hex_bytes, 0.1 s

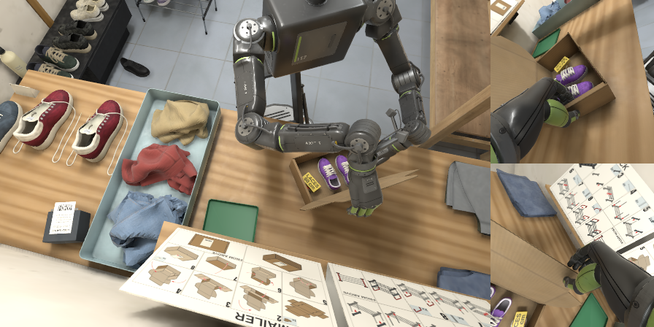R 302 752 171, 1 100 0, 32 0 -95, 22, tips 15 28 124, 21 65 125, 4 66 126, -12 66 122, -28 68 109. L 444 1012 384, 0 100 1, 94 -1 35, 6, tips 15 -36 124, 21 -57 125, 4 -57 125, -13 -59 121, -27 -57 109. Base. Camera 1078, -1 94 34, 100 1 0

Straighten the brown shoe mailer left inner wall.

7FE7D28A47A27F57FFC38800800800800800800800800800800800800800800800800800800800800800FFF8077D17E480081B7F18008167F9800800800800800800800800800
